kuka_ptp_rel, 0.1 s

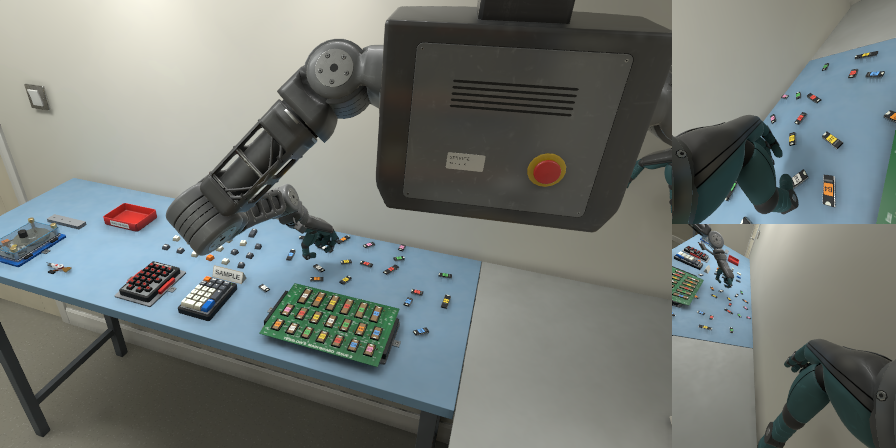R joints -5 127 -36 128 3 17 76, 352 -382 308, 1 -1 -100, 64 77 0, 96, tips 15 -12 123, 21 106 124, 4 106 125, -13 107 122. L joints -34 40 5 106 66 -43 -49, 322 359 47, 0 0 -100, -77 64 0, 16, tips 17 -25 106, 17 -69 108, 6 -44 74, -10 -40 66. Torso joints 576. Base. Camera -721 81 803, 83 19 -52, 23 -97 1

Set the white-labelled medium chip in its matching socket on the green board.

L: PTP_REL {A1 0.16, A2 -0.31, A3 -0.10, A4 -0.43, A5 -0.27, A6 0.47, A7 0.20}
L: GRIP(16.2)
